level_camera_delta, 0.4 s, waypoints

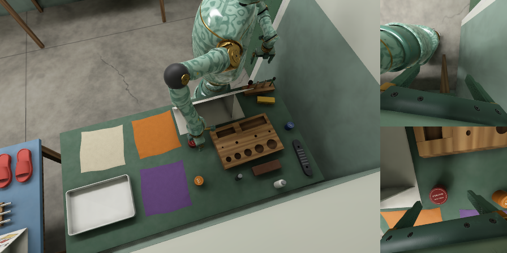R 28 1104 385, 1 100 0, 43 0 -90, 110. L 471 1153 965, 0 100 0, 100 0 5, 110. Base. Camera 2000, 0 92 39, 100 0 0

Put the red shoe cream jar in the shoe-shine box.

R490504506500506501500 L500500500 B500500500
